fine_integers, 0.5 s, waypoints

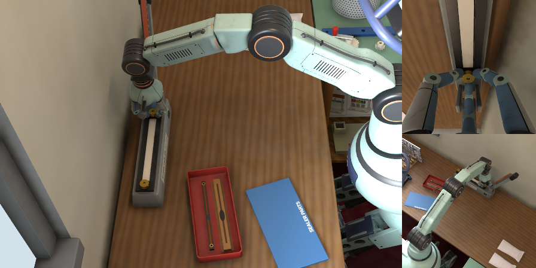R 622 -54 88, 1 -14 -99, 88 -47 8, 22, tips 0 -20 147, 15 9 147, -17 10 147. Base. Camera 287 1017 1317, 12 -62 -77, -99 -9 -8
62211,-5365,8770,25834,15483,-1010,2215,0,-2029,14667,1489,855,14711,-1724,967,14691,0,0,0

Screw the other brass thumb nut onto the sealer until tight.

62147,-5347,8754,29316,6227,-301,359,0,-668,14141,11,137,13826,-388,-9,13915,-40,25,-1
